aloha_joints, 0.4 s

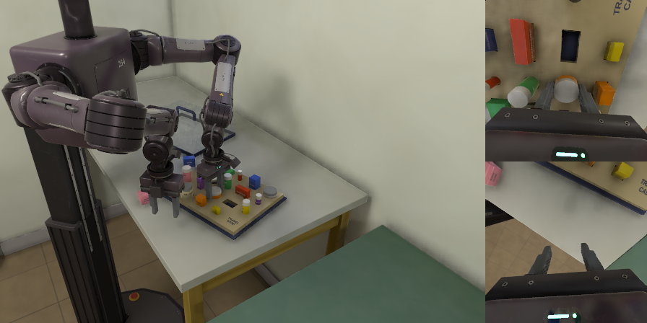R joints 99 27 -118 132 -67 -9 101, 286 -89 101, 0 0 -100, 100 2 0, 53. L joints 88 34 -117 114 -65 -13 141, 365 122 40, 0 0 -100, -45 -89 0, 42. Torso joints 930. Base. Camera 694 -856 771, -20 84 -51, 97 24 2
[1.534, 0.596, -2.035, 1.992, -1.134, -0.225, 2.459, 0.38, 1.732, 0.468, -2.053, 2.306, -1.168, -0.162, 1.755, 0.49, 0.930, 0.000, 0.000, 0.000]

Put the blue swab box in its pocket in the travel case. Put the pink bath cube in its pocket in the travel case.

[1.533, 0.596, -2.036, 1.994, -1.134, -0.227, 2.460, 0.48, 1.733, 0.467, -2.052, 2.311, -1.170, -0.164, 1.761, 0.49, 0.930, 0.000, 0.000, 0.000]
